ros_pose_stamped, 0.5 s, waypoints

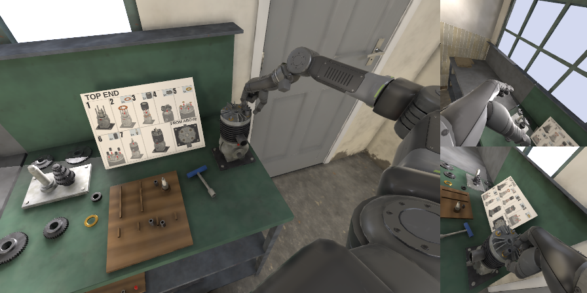R 495 -463 1053, 10 6 -99, 86 49 12, 10, tips 16 30 124, 15 66 126, 6 44 74, -10 40 66, -21 39 59. L 280 353 1432, 71 -55 -43, -62 -78 -3, 96, tips 15 12 123, 21 -106 124, 4 -106 125, -13 -107 122, -28 -104 102. Base. Head -34 45. Camera 55 -43 1473, 59 -39 -71, -55 -83 0
right_pose: {position: {x: 0.4952, y: -0.4630, z: 1.0531}, orientation: {x: 0.501, y: 0.863, z: 0.050, w: 0.031}}
right_gripper: {position: 0.0099}
right_thumb: {thumb_x: 0.0155, thumb_y: 0.0299, thumb_z: 0.1243}
right_index: {index_x: 0.0152, index_y: 0.0657, index_z: 0.1259}
right_middle: {middle_x: 0.0058, middle_y: 0.0440, middle_z: 0.0743}
right_ring: {ring_x: -0.0100, ring_y: 0.0400, ring_z: 0.0661}
right_little: {little_x: -0.0212, little_y: 0.0391, little_z: 0.0593}
left_pose: {position: {x: 0.2795, y: 0.3531, z: 1.4317}, orientation: {x: 0.796, y: -0.289, z: 0.507, w: 0.163}}
left_gripper: {position: 0.0960}
left_thumb: {thumb_x: 0.0150, thumb_y: 0.0120, thumb_z: 0.1231}
left_index: {index_x: 0.0211, index_y: -0.1057, index_z: 0.1242}
left_middle: {middle_x: 0.0040, middle_y: -0.1062, middle_z: 0.1253}
left_ring: {ring_x: -0.0126, ring_y: -0.1069, ring_z: 0.1215}
left_little: {little_x: -0.0282, little_y: -0.1044, little_z: 0.1022}
base: {forward: 0.0000, left: 0.0000, turn_left: 0.000}
head: {pan: -0.587, tilt: 0.791}

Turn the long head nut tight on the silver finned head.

right_pose: {position: {x: 0.4854, y: -0.4425, z: 1.0528}, orientation: {x: 0.502, y: 0.863, z: 0.050, w: 0.031}}
right_gripper: {position: 0.0087}
right_thumb: {thumb_x: 0.0152, thumb_y: 0.0300, thumb_z: 0.1244}
right_index: {index_x: 0.0146, index_y: 0.0632, index_z: 0.1247}
right_middle: {middle_x: 0.0062, middle_y: 0.0435, middle_z: 0.0739}
right_ring: {ring_x: -0.0101, ring_y: 0.0399, ring_z: 0.0659}
right_little: {little_x: -0.0209, little_y: 0.0391, little_z: 0.0592}
left_pose: {position: {x: 0.2806, y: 0.3502, z: 1.4322}, orientation: {x: 0.796, y: -0.289, z: 0.506, w: 0.164}}
base: {forward: 0.0002, left: -0.0003, turn_left: -0.002}
head: {pan: -0.586, tilt: 0.791}
